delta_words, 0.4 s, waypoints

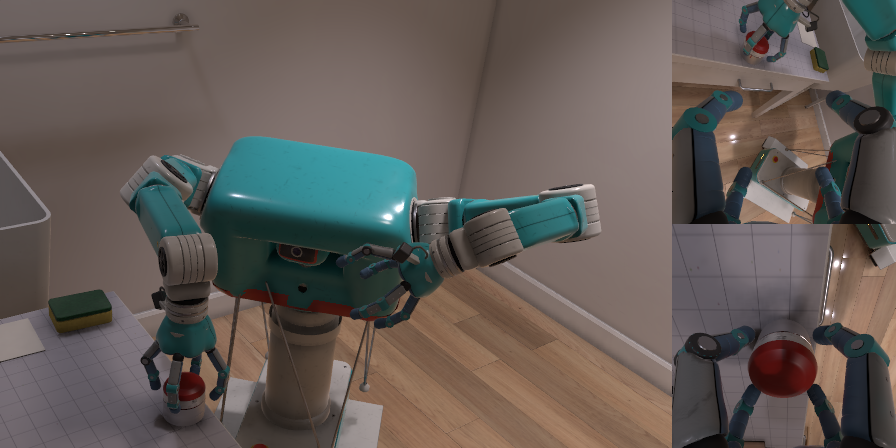R -141 777 936, 1 100 -7, 99 -2 -15, 74, tips 0 -44 123, 44 0 123, 0 44 123, -44 0 123. L 109 634 1019, -80 59 12, -58 -81 9, 102, tips 0 58 123, 57 0 123, 0 -58 123, -57 0 123. Camera 1576, 5 46 89, 99 -11 0

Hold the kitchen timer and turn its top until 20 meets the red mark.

R left 1 close 14t500507500i492500501m500492501r508500501 L right 0 close 1t500500500i500500500m500500500r500500500
